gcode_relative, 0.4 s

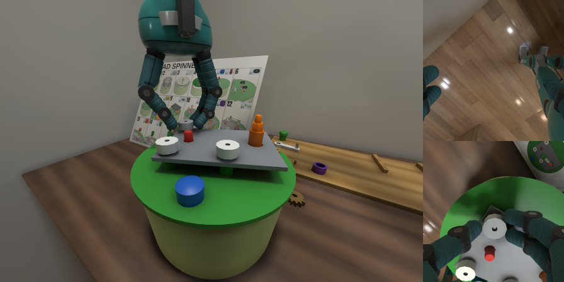R 417 -56 157, 0 1 -100, 12 -99 -1, 23, tips 0 -21 145, 12 19 146, -12 20 146. L 233 419 302, 1 0 -100, -1 -100 0, 112, tips 0 65 146, 12 -64 147, -12 -64 147. Base. Head -18 24. Camera 196 -29 216, 87 -28 -41, -31 -95 0

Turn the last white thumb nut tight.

T1 G91 G1 X2.2 Y-1.1 Z13.2 A0.0 B0.0 C12.5 S25.4
T1 M100 (thumb) 0.0 -1.3 0.1
